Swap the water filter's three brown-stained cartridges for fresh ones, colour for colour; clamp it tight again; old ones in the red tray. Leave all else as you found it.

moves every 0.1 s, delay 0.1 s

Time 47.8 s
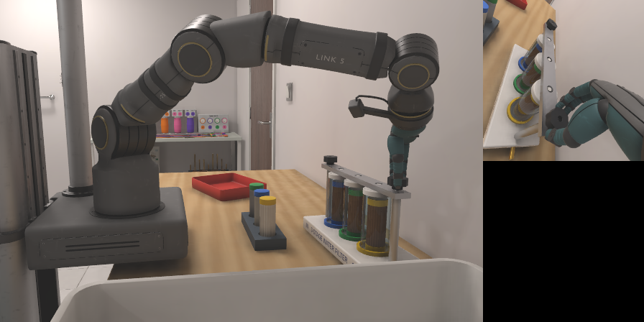C509 R568533416500600500543500590031t512517605i520560605m505560605e485478411

R500499500500549500500t501497500i500503500m500503500
R500500500500557500500m500503500
R500500499500560500500i500502500
R500501499500560500500
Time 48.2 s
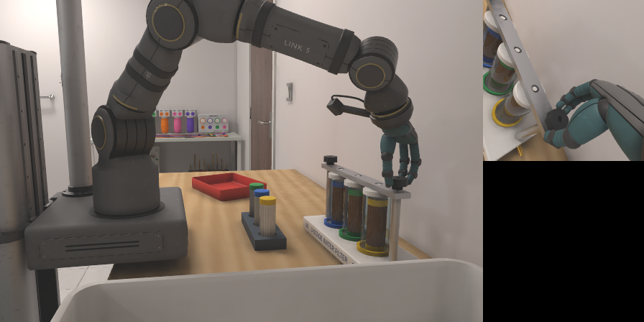C509 R568533416499600500585501552037t513514605i520563605m505563605e475466416

R500500500500560500500t500501500i500501500
R501499500500558500500
R501498500499557499500
R501498500499557499500
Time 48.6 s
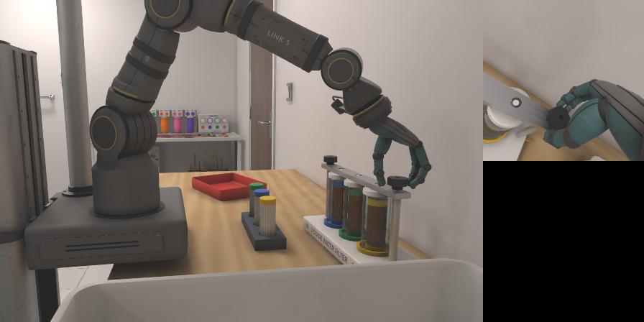C509 R567533416498600501598502483037t513515605i520564605m505564605e471457432

R501498500499559499500
R502498499498560500500
R502498498498561500500
R502498499497561501500
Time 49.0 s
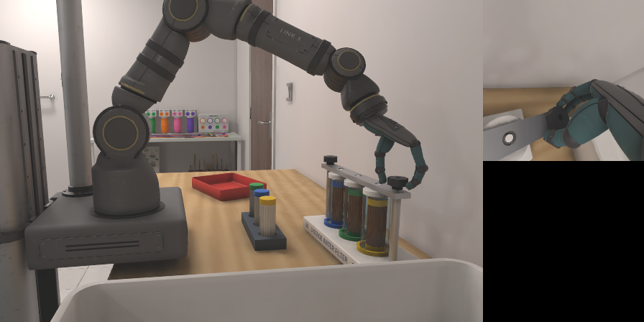C509 R567533416500600502564502423037t513515605i520564605m505564605e475458448

R501499500498561501500
R500500500498561501500
R500500501499559501500
R499501501499544501500
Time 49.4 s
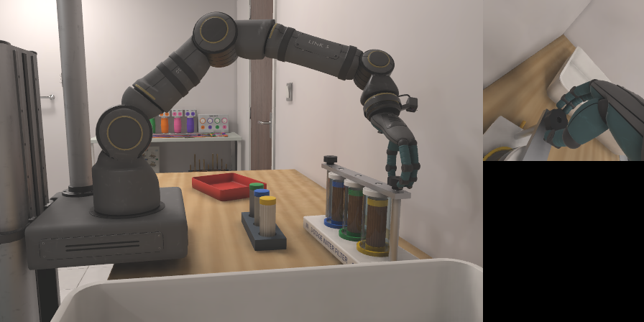C509 R568532415500600500495500400037t513515605i520564605m505564605e488469456

hold
hold
R499499499500501500500
hold
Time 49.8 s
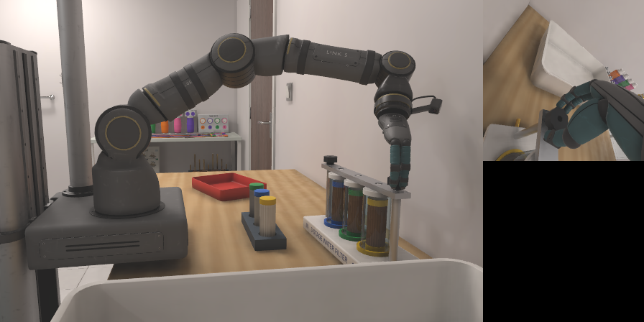C509 R567533416500600500466500406037t513515605i520564605m505564605e496479455

Rt500502500i500498500m500498500
Rt500505500i500495500m500495500
R501500500500498500500t500505500i500495500m500495500
R501500500500497500500t500500499i500495500m500495500
R500500499500495500500t500499500i500495500m500495500
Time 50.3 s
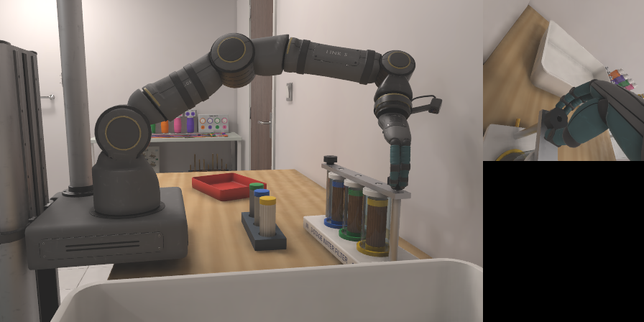C509 R567532416500600500467500406031t513517605i520560605m505560605e496479455

R500500499500489500500t500506499i500498499m500498499
R500500500500481500500t501513498i499496499m500497498
R501499500500467500500t501519496i499494498m500495498
R501499499500454500500t501517496
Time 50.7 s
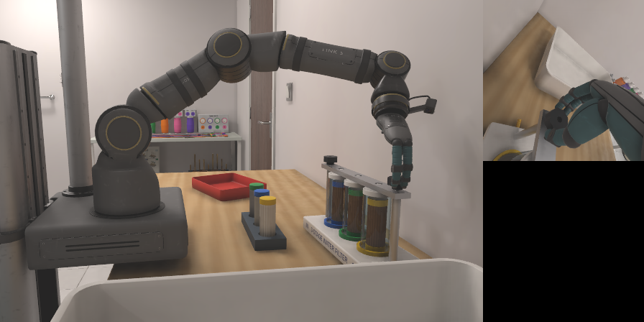C509 R567533416500600500478500402029t513517604i520558605m505558605e494476456

R500499499500444500500i499493498m500494498
R500499500500441500500
R500499500501440500500
R500499500501440500500
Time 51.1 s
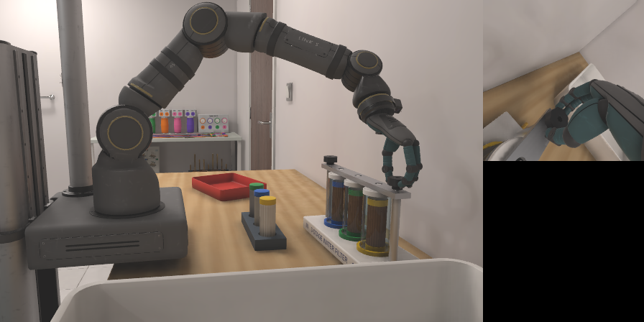C509 R567533416499600500538500407028t513518604i520558605m505558605e482463455

R500500500501441499500
R500500500500443499500
R500500500500444499500
R501500500500445500500
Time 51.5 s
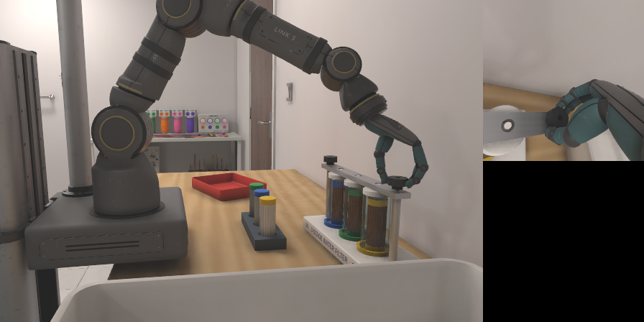C509 R567533416499600500589501455028t513519604i520559605m506559605e473456443

R501499500501444500500t500514497i499491498m500492498
R501499501502442500500
R501499501502440500500
R500498501502439500500
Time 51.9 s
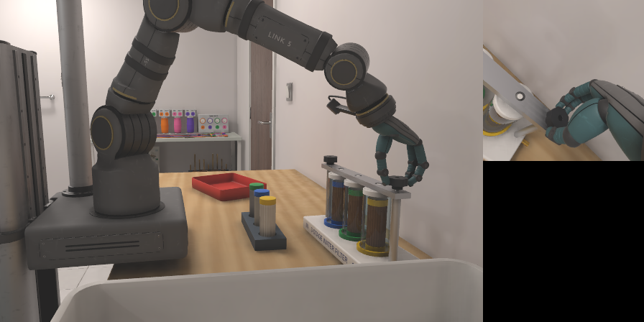C509 R568533416499600498598501520028t513519604i520559605m506559605e472459427

R500498501502439500500
R500499500502439500500
R499499500501449500500
R499499500501468500500
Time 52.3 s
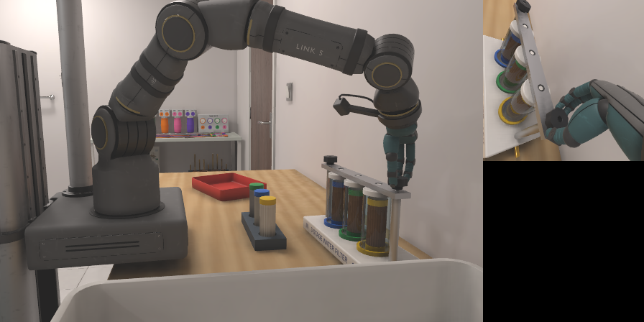C509 R568532416500600499559501581028t513518605i520558605m506558605e481472414

hold
R499499500
hold
hold
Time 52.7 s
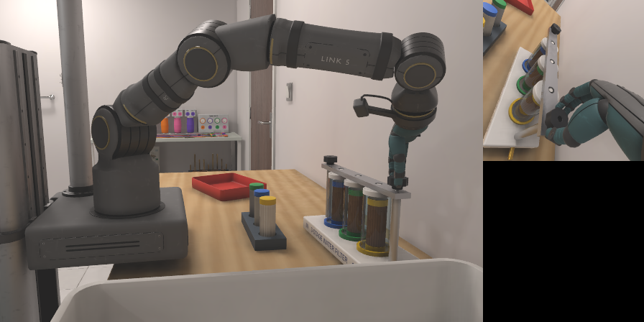C509 R568532416500600500534500594028t513518604i520558605m506558605e487480412

R499499500500502500500t500509499i500496500m500496499
R499499500500505500500t500501500i500499500m500499500
R499499500500513500500t500499500i500501500m500501500
R500499500500523500500t500499500i500502500m500501500
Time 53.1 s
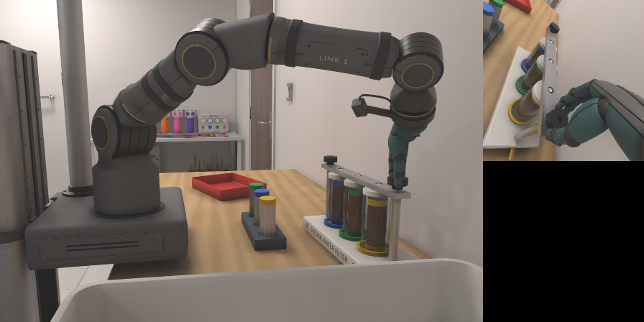C509 R567532416500600500537500593030t512517605i520559605m506559606e486479412

R500499500500537500500t501498500i500502500m500502500
R501500500500550500500t501497500i500503500m500502500
R500500500499557500500m500503500
R500500500499560500500m500503500
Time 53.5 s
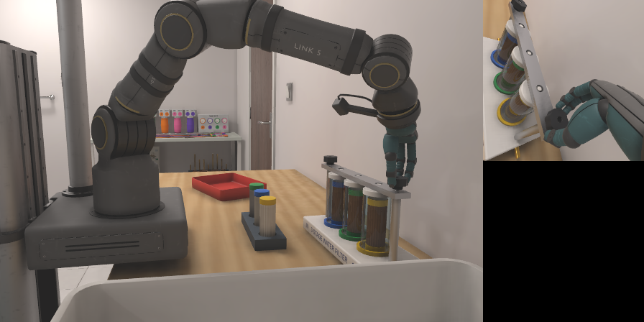C509 R568532416499600500575500566035t513514605i520562605m506562606e478469415

R500500500499560500500t500500499i500501500
R500500499500560499500t500501500i500501500
R501499499500559499500i500501500
R501498500500557499500
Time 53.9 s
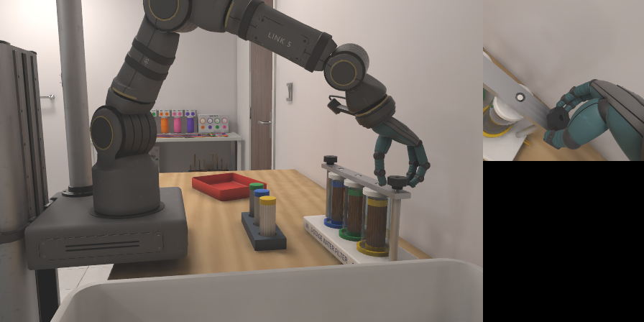C509 R567533416499600500600501500037t513514604i520563605m506564606e471458429

R501498501499557500500
R501498500499558500500
R502498499498560500500
R502498498497561500500e528520532
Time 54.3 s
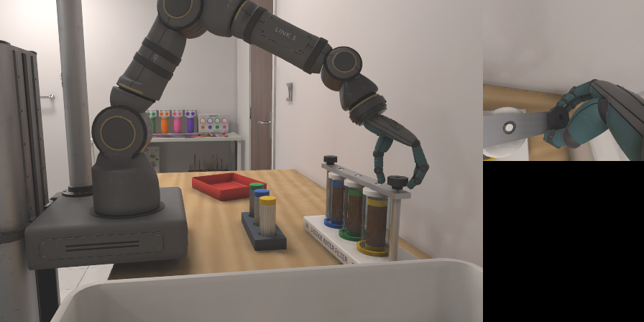C509 R567533416500600503571502429037t513515605i520564605m506564606e476458449

R501499499497561500500
R501499499498561501500
R500500500499561501500
R500500501499559501500
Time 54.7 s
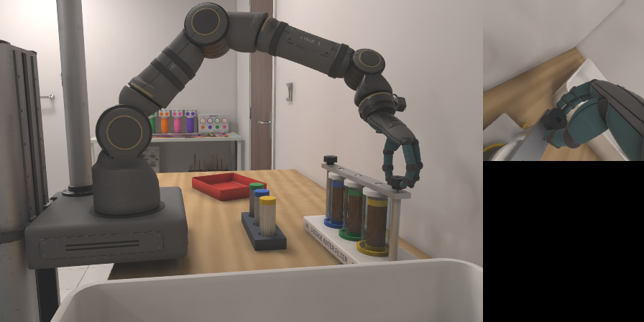C509 R567532415500600501514501401037t513515605i520564605m506564606e484465455

R499501501499543501500
R499501500499524500500
R499500500500508500500
hold
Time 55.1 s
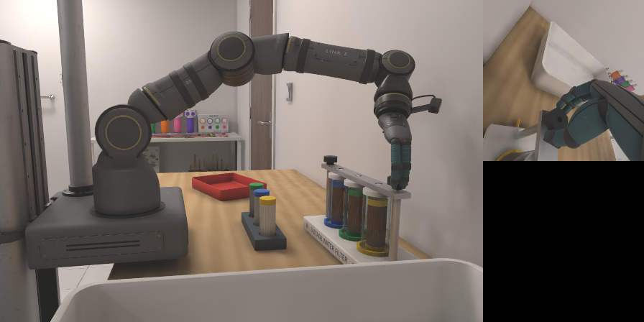C509 R567532416500600500466500406037t513514605i520564605m506564606e496478455

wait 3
R500500500
hold
hold
R500500500500499500500t500505500i500495500m500494500
R500500500500498500500t500506500
